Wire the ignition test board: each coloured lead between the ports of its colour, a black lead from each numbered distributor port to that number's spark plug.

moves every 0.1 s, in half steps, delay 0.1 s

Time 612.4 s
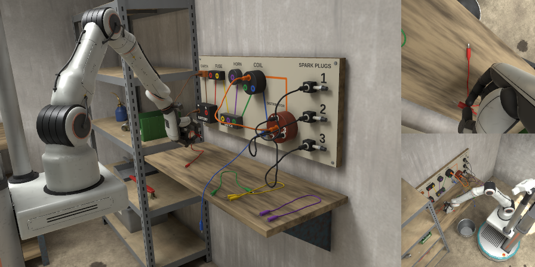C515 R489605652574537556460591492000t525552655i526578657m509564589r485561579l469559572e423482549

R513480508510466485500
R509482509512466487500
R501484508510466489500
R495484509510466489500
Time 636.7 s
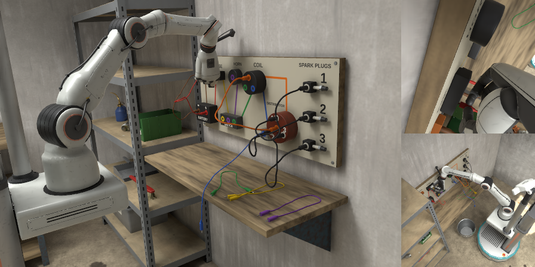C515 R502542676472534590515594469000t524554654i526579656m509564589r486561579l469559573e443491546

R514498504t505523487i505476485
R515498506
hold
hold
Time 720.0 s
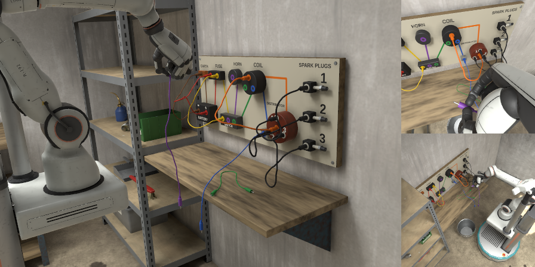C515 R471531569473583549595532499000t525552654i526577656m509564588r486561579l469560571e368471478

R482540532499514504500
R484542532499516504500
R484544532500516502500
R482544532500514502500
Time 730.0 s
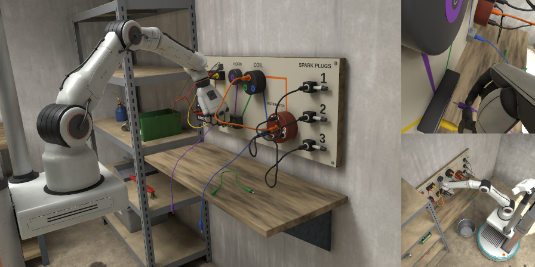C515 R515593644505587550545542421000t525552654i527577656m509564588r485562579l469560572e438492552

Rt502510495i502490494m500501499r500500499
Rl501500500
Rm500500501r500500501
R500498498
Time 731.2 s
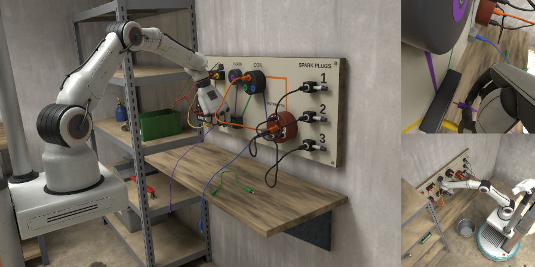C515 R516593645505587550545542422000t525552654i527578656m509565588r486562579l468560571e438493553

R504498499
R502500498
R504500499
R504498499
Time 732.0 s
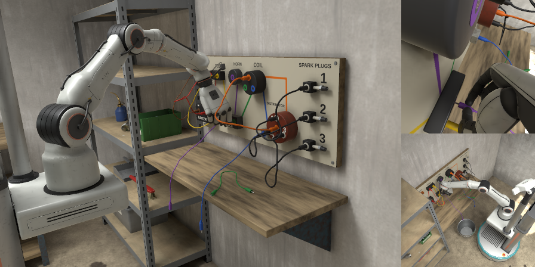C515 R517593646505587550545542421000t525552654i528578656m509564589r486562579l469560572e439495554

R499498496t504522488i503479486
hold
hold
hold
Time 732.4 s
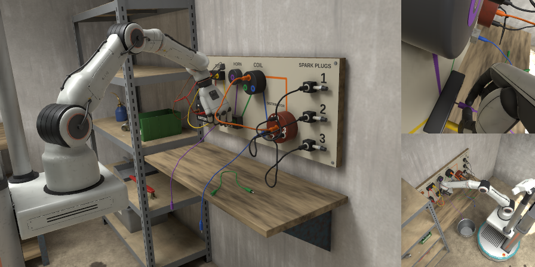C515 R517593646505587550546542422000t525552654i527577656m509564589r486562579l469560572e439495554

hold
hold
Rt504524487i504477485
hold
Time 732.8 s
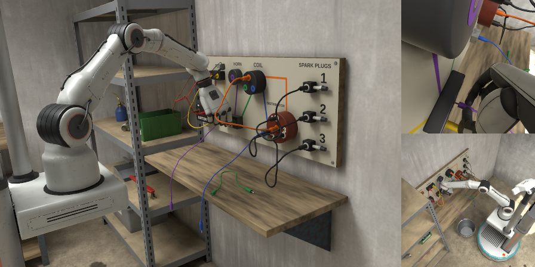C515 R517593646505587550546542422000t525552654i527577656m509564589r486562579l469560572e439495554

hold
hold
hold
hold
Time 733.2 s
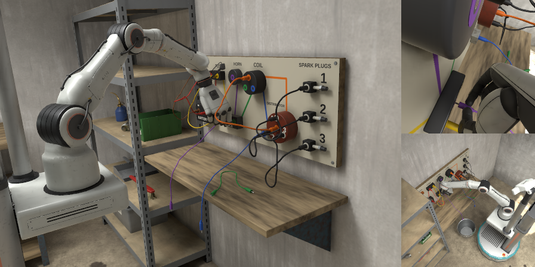C515 R517593646505587550546542422000t525552654i526577657m509564589r486562579l469560572e439495554

R499498496500502502500
R500496498
R502494500497502504500
R506494501497500504500
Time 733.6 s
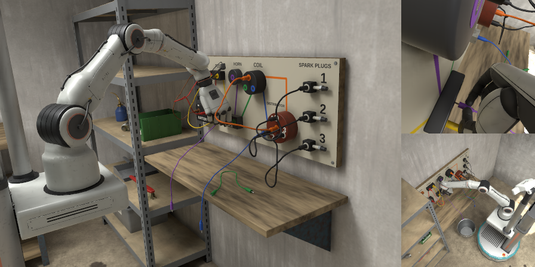C515 R517593646505587549544542421000t525552654i526577657m509564589r486562579l469560572e439495554

R510494503
R510496503
R510496503
R512496504
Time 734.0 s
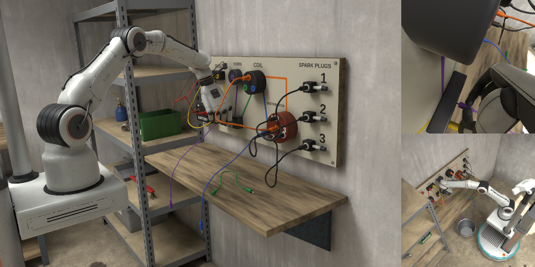C515 R518592647503588548544542420000t525552654i526577657m509564589r486562579l469560572e441498555

R512496504
R513496506
R515496506
R513496506
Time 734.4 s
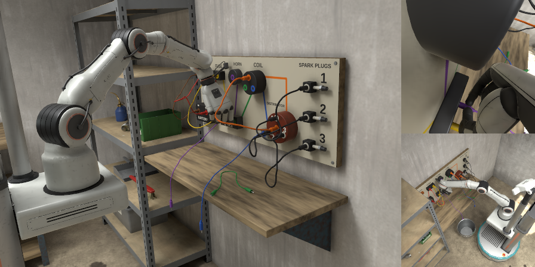C515 R520592647503588548543542420000t524552654i526578657m509564589r486562579l469560572e442499556

Rt504524487i505477484
hold
R509496505
hold
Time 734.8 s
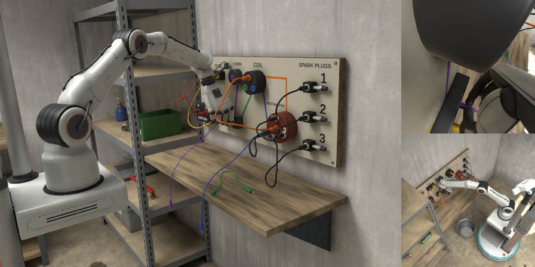C515 R520592648503588548543542420000t522553654i526578657m509564589r486562579l469560572e442500556

hold
hold
R506496503t504518490i504481488
R504498501t501506497i501493496
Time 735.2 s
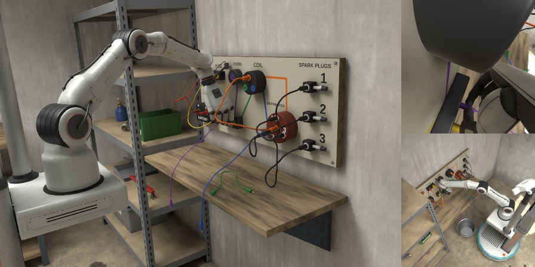C515 R520592648504588548543542420000t522553654i526578657m509564589r486562579l469560572e442500556

R502498498t500499500i500501500
R500498498t500499500
Rt501498500i500502500
Rt501498500i500502500
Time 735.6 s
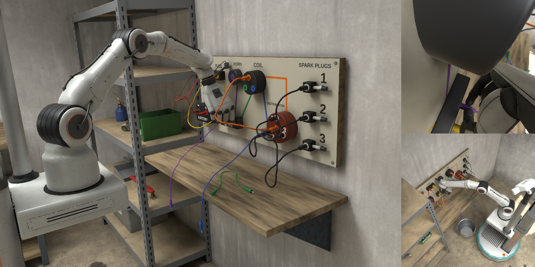C515 R520592648504587548544542421000t522551654i526579657m509564589r486562579l469560572e442499556

Rt501494500i499508500m500499503r500499502l500499502
R495498493t501488501i498514500m500499508r500500505
R488486482t501486502i498515499m500497510r500498506l500498506
R480472471t501491501m500499510r500497509l501497509
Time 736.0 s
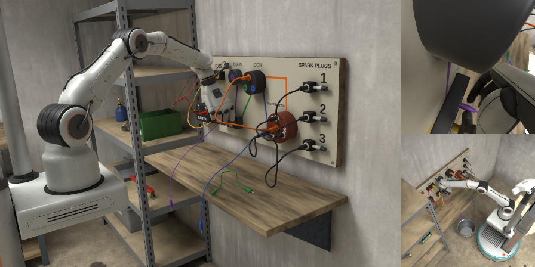C515 R520592647503587548544542421012t523543654i525590657m509562594r486561583l468559574e442499556

R469468462502494500500m499500508r500498506
R461470456502486498500t500500499i500501500m499501506r500499503l500500504
R457478456504478497500r500500503l501500502
R454484455505470495500l501500502
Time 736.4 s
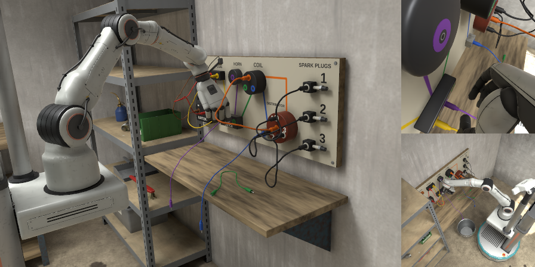C515 R513586640501586550550543425022t524536655i524597656m508562604r486559590l469556582e436488548

R452490455507466495500
R449492457507464495500r500499502l501499501
R447494457507464495500
R447494457507464495500
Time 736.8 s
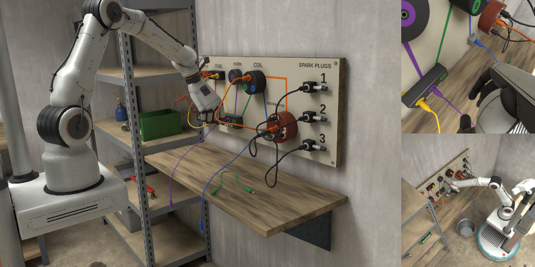C515 R502584631491584554569544443022t524537654i524597656m508562605r486558593l470556584e428475535

R447494457507464495500
R451494457507464495500
R453496457507464495500
R457496458506466497500
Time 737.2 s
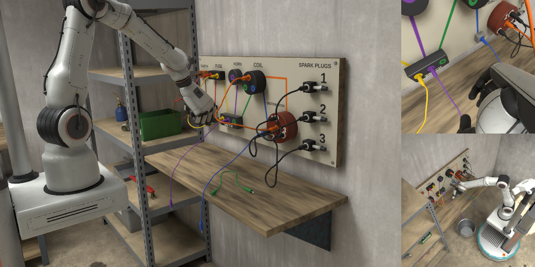C515 R490583622480582554584543466022t524537654i524597656m508562605r486558593l470555584e420468522

R465498461506472497500
R471500462506474497500
R478502465504476497500
R484504468504480499500
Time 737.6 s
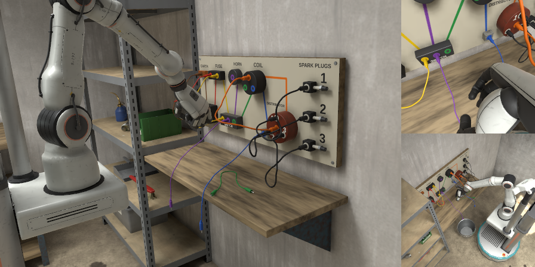C515 R483583614471580553590541487022t524537654i524597656m508562605r486558593l470555584e414465512

R486504470504482499500
R490504470502484498500
R490504472502486498500
R491504475502486498500
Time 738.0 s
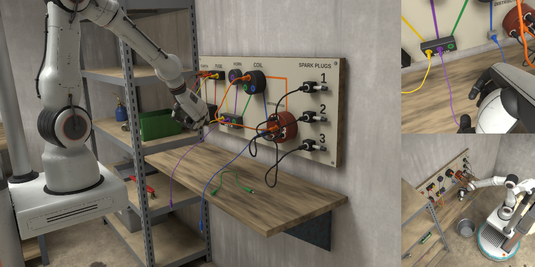C515 R480584608466579551592540500022t524537654i524597656m508562605r486558593l470555584e412464508

R491504475502486498500
R493504475502486498500
R494506473504486499500
R494506473504486499500
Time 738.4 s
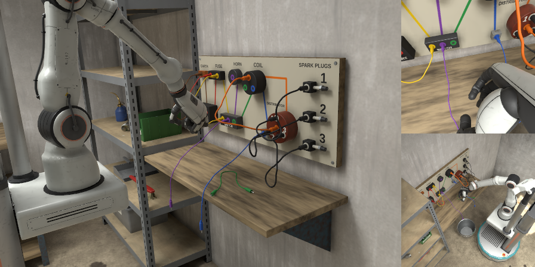C515 R478585604462579549592538510022t524537654i524597656m508562605r486558593l470555584e410463506

R494506473502486498500
R493506475502486498500
R494506473504486499500
R492506471504484497500
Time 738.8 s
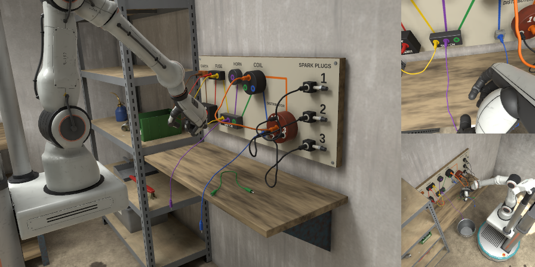C515 R477586599458578546591537521022t524537654i524597656m508562605r486558593l470555584e410463504

R492504471504484497500
R492506471503484496500
R490508466502482498500
R491508464504480499500
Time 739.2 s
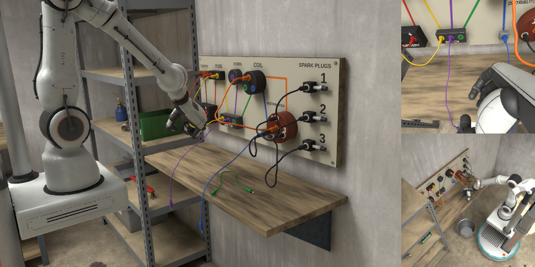C515 R475587592455578543588533533022t524537654i524597656m508562605r486558593l470555584e409463503

R491508462504480497500
R489510462504478497500
R487510460506476497500
R490510456506474497500
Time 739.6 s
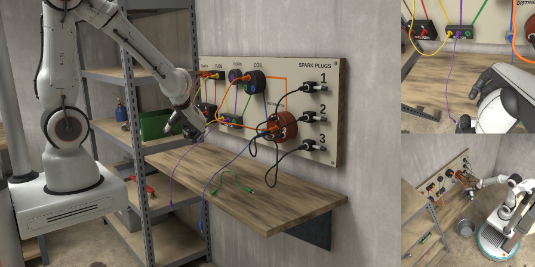C515 R472589584450578538582529550022t524537654i524597656m508562605r486558593l470555584e411463502

R490512452504474497500
R492514451504472497500
R496518451506470497500
R503522450506468497500
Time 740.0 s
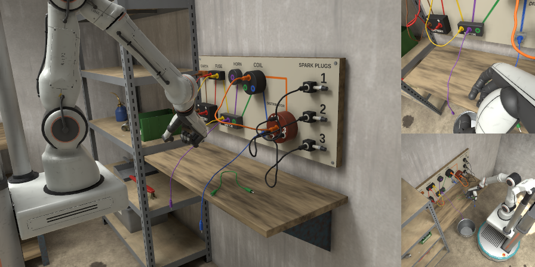C515 R470592575446578531573525564022t524537654i524597656m508562605r486558593l470555584e414463502

R509526447507464495500
R515528446507464495500
R519532446507464495500
R521534446507462495500
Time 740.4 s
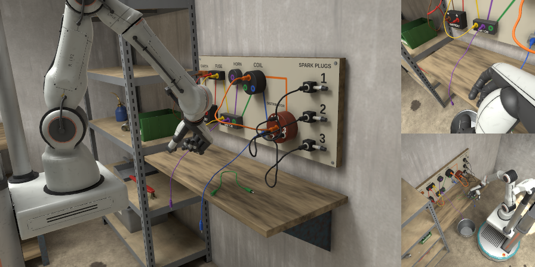C515 R473597563442579521554518582022t524537654i524597656m508562605r486558593l470555584e426466503

R521534446507462495500
R523534447507464495500
R523532451507464495500
R525534451507462495500
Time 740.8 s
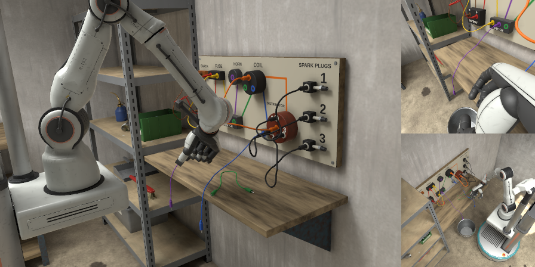C515 R478605552442581509531511595022t524537654i524597656m508562605r486558593l470555584e442472502

R526534457507462495500
R531534466507464495500
R535536480507464495500
R543538492507464495500
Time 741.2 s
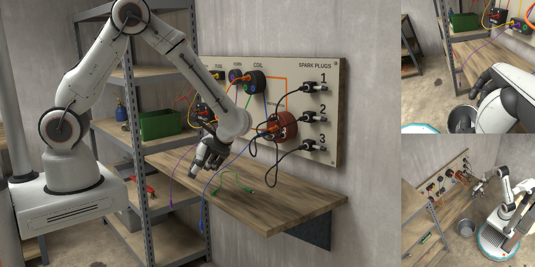C515 R484612543444583498503505600022t524537654i524597656m508562605r486557593l470555584e455481502

R557546508507466495500
R568554519505472495500
R569556525503482496500
R565552529502492498500
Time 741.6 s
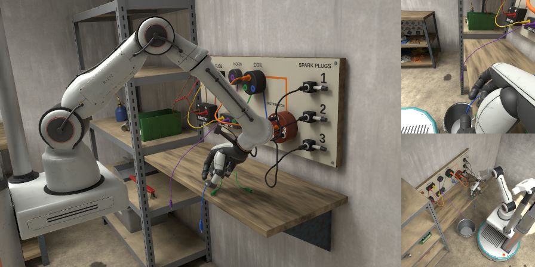C515 R498623545448585489480500598022t524537654i524597656m508562605r486557593l470555584e469495506

R549540523
R536530519
R519514511
hold
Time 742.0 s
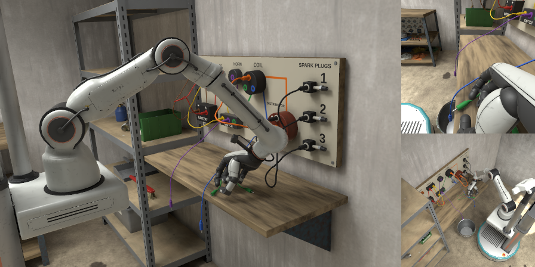C515 R508631551448585489478500598022t524537654i524597656m508562605r486557593l470555584e478509510

R500498498
hold
hold
hold
R498500498
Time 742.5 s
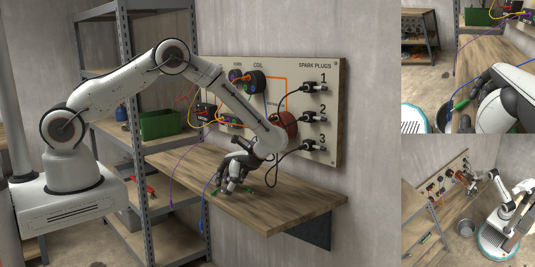C515 R508631551449585489479500598022t524537654i524597656m508562605r486557593l470555584e478509510

R494500499
R490500501
R488500500
R488500500500502500500
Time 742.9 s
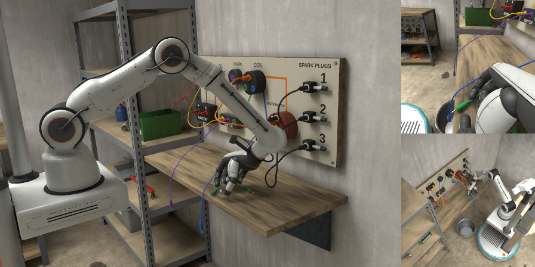C515 R507631551449585489479500598022t524537654i524597656m508562605r486557593l470555584e477508511

R488500500
R490500501
R490500501
R490502501
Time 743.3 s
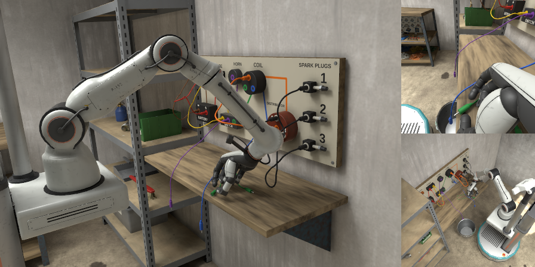C515 R505631552449585490480500598022t524537654i524597656m508562605r486557593l470555584e476507511

R490504499500502500500
R492506499
R494508497
R494510497
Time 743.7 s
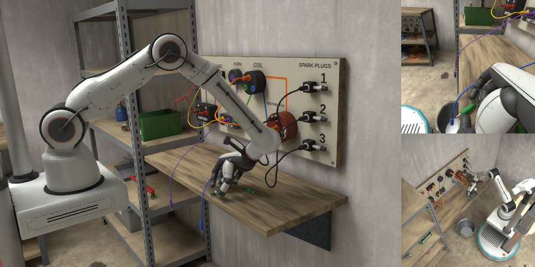C515 R503632552449585490481500598022t524537654i524597656m508562605r486557593l470555584e476506511

R494510497
R496510497
R498510498i500499500
R498510498
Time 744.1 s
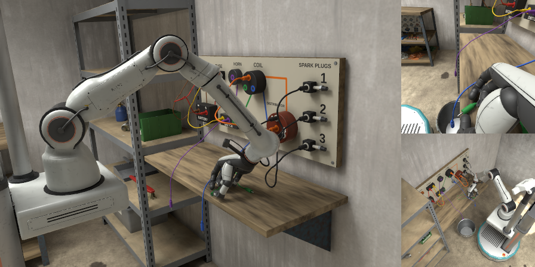C515 R502635552449585490481500598022t524537654i524597656m508562605r486557593l470555584e476507511

R498510498
R498512498
R498500498
Ri499500501
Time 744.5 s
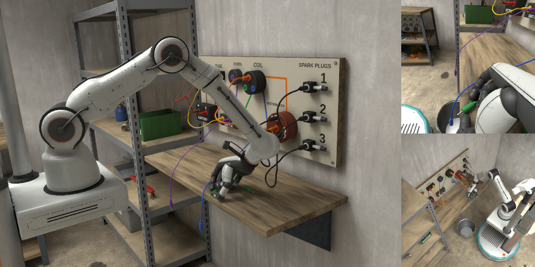C515 R502636552449585490481500598021t524536654i524596656m508562605r486557593l470555584e477508511

hold
hold
hold
hold
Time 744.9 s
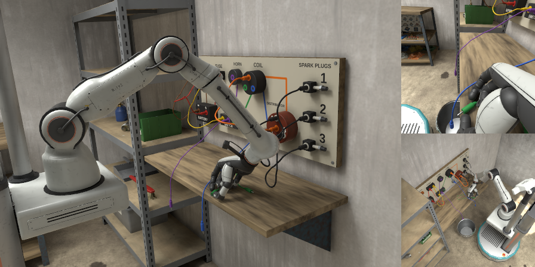C515 R502636552449585490481500598021t524537654i524596656m508562605r486557593l470555584e477508511

hold
hold
hold
hold
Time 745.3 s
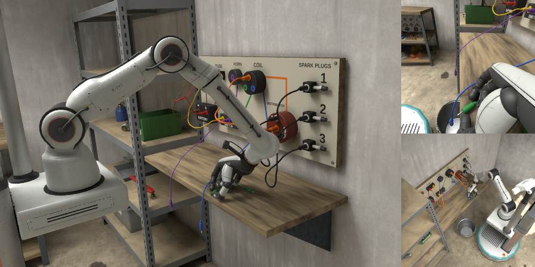C515 R502636552449585490481500598021t524537654i524596656m508562605r486557593l470555584e477508511

hold
hold
hold
hold
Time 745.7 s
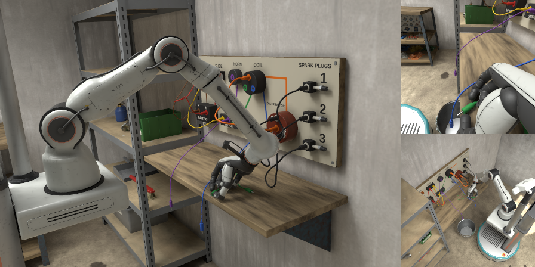C515 R502636552449585490481500598021t524537654i524596656m508562605r486557593l470555584e477508511

hold
hold
hold
hold
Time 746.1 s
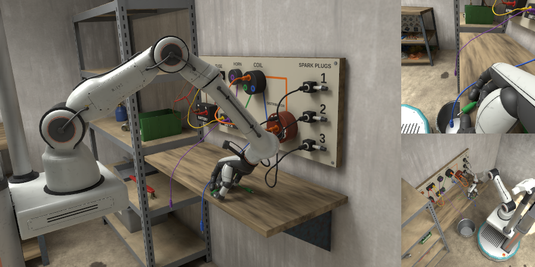C515 R502636552449585490481500598021t524537654i524596656m508562605r486557593l470555584e477508511

hold
hold
hold
hold
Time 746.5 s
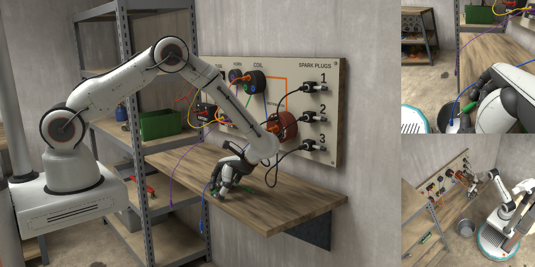C515 R502636552449585490481500598021t524537654i524596656m508562605r486557593l470555584e477508511

hold
hold
hold
hold
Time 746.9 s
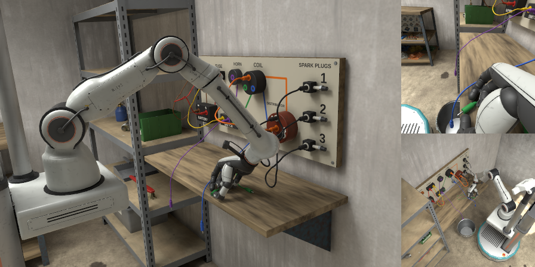C515 R502636552449585490481500598021t524537654i524596656m508562605r486557593l470555584e477508511

hold
hold
Rt500501500
Rt501505500i501495500
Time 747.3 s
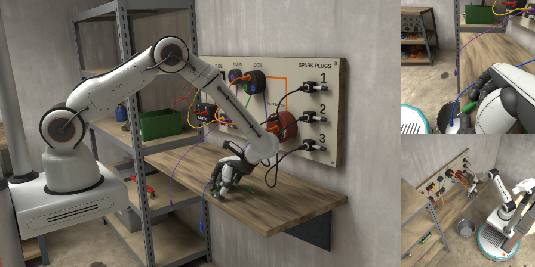C515 R502636552449585490481500598021t524537654i524596656m508562605r486557593l470555584e477508511

hold
hold
Rt500502500i500495500
Ri500495500
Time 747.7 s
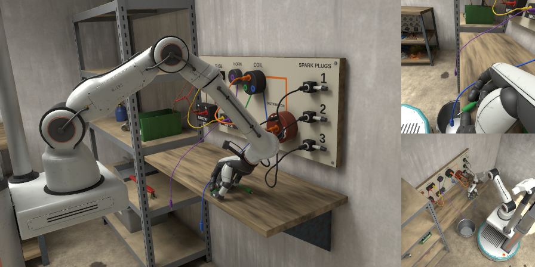C515 R502636552449585490481500598014t525541654i525592656m508562605r486557593l470555584e477508511

Rt500501500i500495500
Rt500503500i501495500
Rt500504500i500499500
R499502496t500504499i500495498
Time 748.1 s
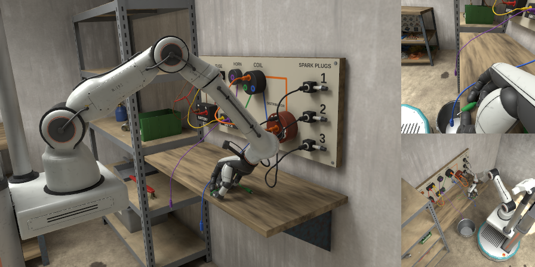C515 R502636552449585490481500598010t525543655i525587657m508562605r486557593l470555584e477508511

Rt501511496i502489495m500500496r500500497l500501497
Rt501517492i503482491r500500496l501500496
Rt502518492i504482491m500500495r500500496l501501496
Rt501510496i502489496m501500495r500500496l501501496
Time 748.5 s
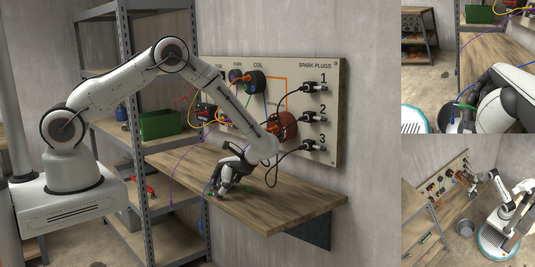C515 R502636552449585490481500598000t525551652i526580653m509561601r486557590l470556581e477508511

R498500498t500507498i501493498r500500496l501501496
R498502498t500508497i500491497m500500496r500501496
Rt500509496i501490496m500500496r500501496l500501497
Rt501512495i502487494m500500496r499501496l500501497
